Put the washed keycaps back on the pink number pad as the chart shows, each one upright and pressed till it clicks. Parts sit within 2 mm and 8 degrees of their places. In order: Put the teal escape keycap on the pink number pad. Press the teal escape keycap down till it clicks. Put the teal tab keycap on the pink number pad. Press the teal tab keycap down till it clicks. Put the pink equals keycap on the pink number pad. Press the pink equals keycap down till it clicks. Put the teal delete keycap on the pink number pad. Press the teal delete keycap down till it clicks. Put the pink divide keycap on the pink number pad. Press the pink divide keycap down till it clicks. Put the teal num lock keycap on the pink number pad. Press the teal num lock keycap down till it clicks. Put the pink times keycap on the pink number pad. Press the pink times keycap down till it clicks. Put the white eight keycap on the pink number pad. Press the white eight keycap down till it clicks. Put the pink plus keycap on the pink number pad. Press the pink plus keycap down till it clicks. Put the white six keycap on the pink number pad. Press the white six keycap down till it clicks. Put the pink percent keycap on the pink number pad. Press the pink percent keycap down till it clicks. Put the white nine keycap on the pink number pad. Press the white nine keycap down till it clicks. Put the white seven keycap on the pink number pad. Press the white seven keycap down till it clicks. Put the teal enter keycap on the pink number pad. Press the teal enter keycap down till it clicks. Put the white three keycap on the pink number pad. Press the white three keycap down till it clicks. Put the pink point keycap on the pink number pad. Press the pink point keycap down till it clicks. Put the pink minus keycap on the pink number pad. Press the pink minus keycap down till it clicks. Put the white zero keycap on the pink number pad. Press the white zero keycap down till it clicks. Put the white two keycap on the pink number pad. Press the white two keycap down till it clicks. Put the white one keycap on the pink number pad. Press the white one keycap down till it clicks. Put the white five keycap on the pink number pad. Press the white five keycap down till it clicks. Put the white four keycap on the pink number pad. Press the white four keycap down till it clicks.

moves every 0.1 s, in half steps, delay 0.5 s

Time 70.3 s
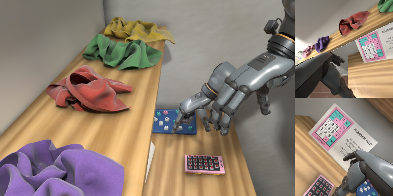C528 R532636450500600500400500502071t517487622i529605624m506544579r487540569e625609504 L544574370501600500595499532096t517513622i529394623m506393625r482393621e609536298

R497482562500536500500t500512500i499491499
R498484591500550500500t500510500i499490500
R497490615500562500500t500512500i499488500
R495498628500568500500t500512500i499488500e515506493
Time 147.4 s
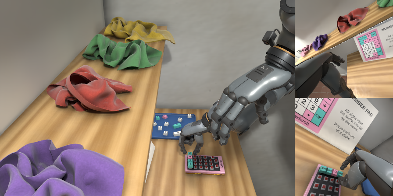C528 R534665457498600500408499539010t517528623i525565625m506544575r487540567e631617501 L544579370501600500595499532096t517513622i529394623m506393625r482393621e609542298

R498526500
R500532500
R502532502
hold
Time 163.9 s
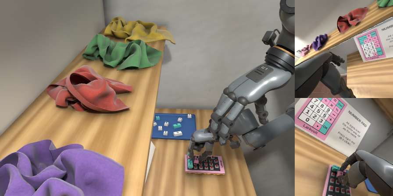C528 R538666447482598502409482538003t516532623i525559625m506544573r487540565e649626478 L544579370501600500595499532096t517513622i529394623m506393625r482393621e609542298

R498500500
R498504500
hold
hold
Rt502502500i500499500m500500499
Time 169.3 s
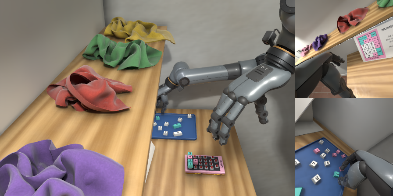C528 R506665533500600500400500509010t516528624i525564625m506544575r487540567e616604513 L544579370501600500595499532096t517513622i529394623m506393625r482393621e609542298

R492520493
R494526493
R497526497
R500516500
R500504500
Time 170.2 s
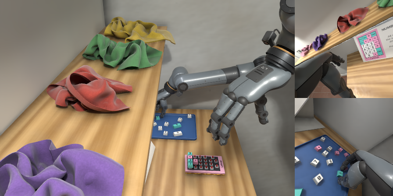C528 R505671532500600500400500510010t516528624i525564625m506544575r487540567e614606511 L544579370501600500595499532096t517513622i529394623m506393625r482393621e609542298

Rt500506500i499495500
Rt500506500i499493500
Rt500501499i500497499
Rt501502499i500496499m500500499r500500499
Rm500500498r500500498
Ri500498499
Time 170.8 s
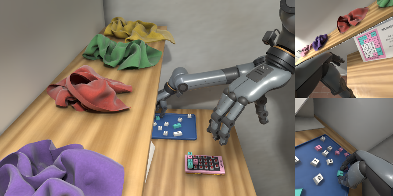C528 R505671532500600500400500510004t517532624i525561626m506544575r487540567e614606511 L544579370501600500595499532096t517513622i529394623m506393625r482393621e609542298

Rm500500498
hold
R500498500
R500488500
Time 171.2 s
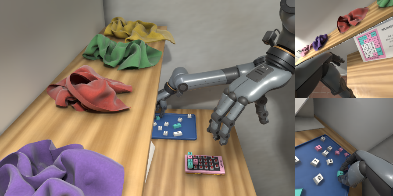C528 R505671532500600500400500510003t517532624i525560625m506544574r487540566e614606511 L544579370501600500595499532096t517513622i529394623m506393625r482393621e609542298

R502476500
R505474493
R506480480500502500500
R515482456500504500500
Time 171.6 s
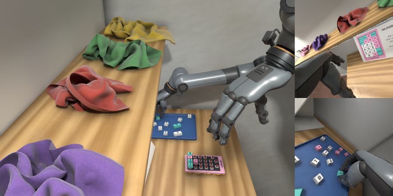C528 R505671532500600500400500510003t517532624i525560625m506544572r487540565e614606511 L544579370501600500595499532096t517513622i529394623m506393625r482393621e609542298

R526478431500506500500
R537478406500508500500
R540482387500510500500
R545486377500510500500
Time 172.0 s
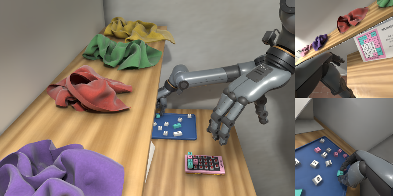C528 R506667531500600500400500510003t517532624i525560625m506544572r487540565e617605512 L544579370501600500595499532096t517513622i529394623m506393625r482393621e609542298

R544490374498510500500
R546494373499510506500
R548498373499510513500e551538446
R548500375500510516500e556536437
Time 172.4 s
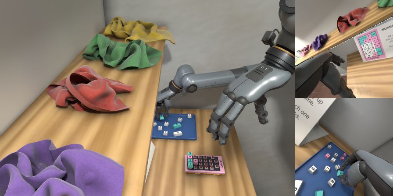C528 R512663514500600500401500515003t517532624i525560625m506544572r487540565e627611508 L544579370501600500595499532096t517513622i529394623m506393625r482393621e609542298

R548500375500510520500e555532426
R548502373500510520500e556528420
R546506375500508520500e552522421
R541508389500508516500e539514436
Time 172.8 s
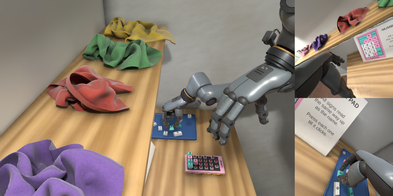C528 R521661487496600500403496523003t517532624i525560625m506544572r487540565e637619498 L544579370501600500595499532096t517513622i529394623m506393625r482393621e609542298

R535508406499506513500e516506472
R523510436499504506500e502502491
R513510464
R506506482
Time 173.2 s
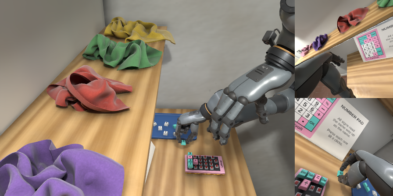C528 R532661457480598502407480531003t517532624i525560625m506544572r487540565e648625482 L544579370501600500595499532096t517513622i529394623m506393625r482393621e609542298

hold
hold
hold
R502504500
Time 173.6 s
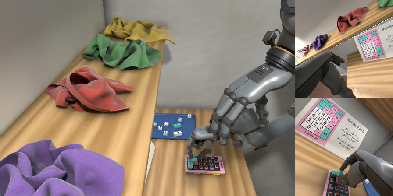C528 R537662443474597503410475535003t517532624i525560625m506544572r487540565e651626477 L544579369501600500595499532096t517513622i529394623m506393625r482393621e609542298

R502508500500502500500
R502512500
R502516500
R500516500
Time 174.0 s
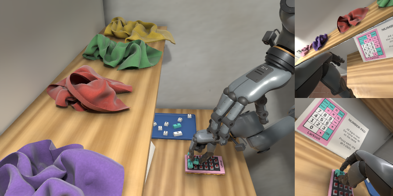C528 R538662442474597502410475535003t517532624i525560625m506544572r487540565e651626476 L544579369501600500595499532096t517513622i529394623m506393625r482393621e609542298

R500510500
R500506500
hold
hold
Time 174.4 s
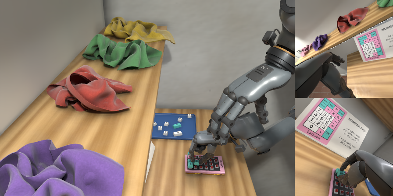C528 R538664442474597502410475535003t517532624i525560625m506544572r487540565e651626476 L544579370501600500595499532096t517513622i529394623m506393625r482393621e609542298

hold
Rt500501500i500499500
Rt500499500i500499500
Ri500501500
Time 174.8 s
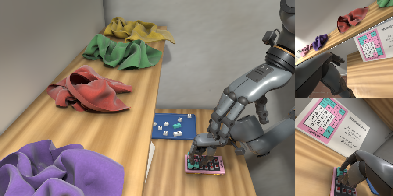C528 R538666442474597502410475535003t517533624i525560625m506544572r487540565e651626476 L544579370501600500595499532096t517513622i529394623m506393625r482393621e609542298

Rt500498500i500502500
Rt500497500i500503500
Rt500496500i500503500
Rt500494500i500504499
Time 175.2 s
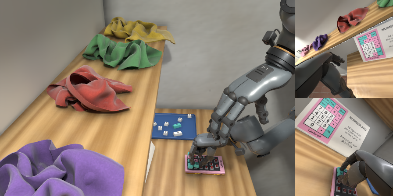C528 R538666442474597502410475535003t517533624i525561625m506544572r487540565e651626476 L544579370501600500595499532096t517513622i529394623m506393625r482393621e609542298

Ri500503500
Rt500495501i500503500
hold
hold
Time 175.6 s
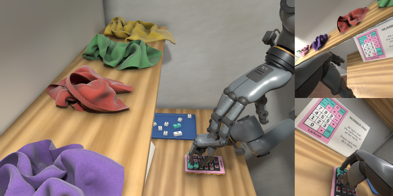C528 R538666442474597502410475535006t517531623i525563625m506544572r487540565e651626476 L544579370501600500595499532096t517513622i529394623m506393625r482393621e609542298

R500498500t500499500
R498490500
R497476503500500498500i500499500
R487474505499500496500t500501500
R473486506499500496500t500502500m500500502r500500501
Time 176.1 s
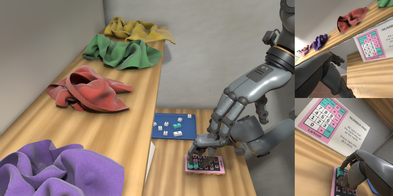C528 R538666442474597502410475535013t517526624i525567625m506544572r487540565e651626476 L544579370501600500595499532096t517513622i529394623m506393625r482393621e609542298

R471500506501500496500i500499500
R484510503t500502500i500499500m500500502r500500502
R496520501r500500501
R502530500m500500501
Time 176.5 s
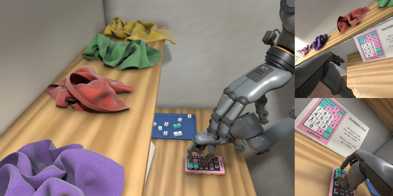C528 R536662442476597502409477535013t517526624i525566625m506544572r487540565e650626476 L544579370501600500595499532096t517513622i529394623m506393625r482393621e609542298

R502534502
R499532504
R495530505t500495501
Rt499493501
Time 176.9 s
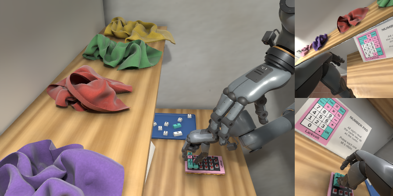C528 R533664443477597502409478535010t517528624i525565625m506544574r487540566e646628475 L544579370501600500595499532096t517513622i529394623m506393625r482393621e609542298

Rt500493502
R495514505t500492502e498500509
R497490505t500492503
R494476510500502500500t499491503
